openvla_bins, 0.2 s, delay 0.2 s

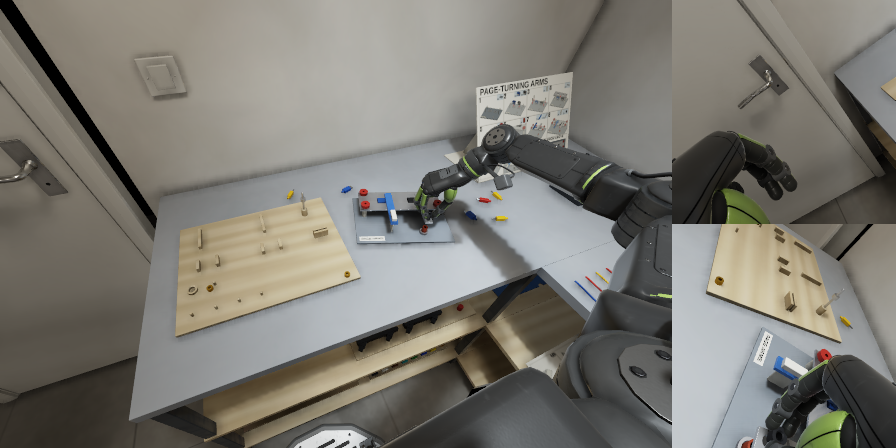R 247 -29 708, 0 70 71, -99 -8 8, 7, tips 14 35 124, 24 55 125, 6 58 125, -10 42 56, -22 41 51. L -542 67 255, 0 69 72, 40 66 -64, 33, tips 15 -23 124, 24 -70 125, 6 -71 125, -10 -40 66, -21 -39 60. Base. Head -23 46. Camera 571, 0 -70 -72

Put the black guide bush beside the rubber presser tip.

128 128 128 129 130 126 0 128 128 128 128 128 128 128 128 128 128 128 128 128 128 128 128 128 128 128 128 128 88 128 128 128 128 128 128 128 128 128 128 128 128 128 128 128 128 128 128 128 128
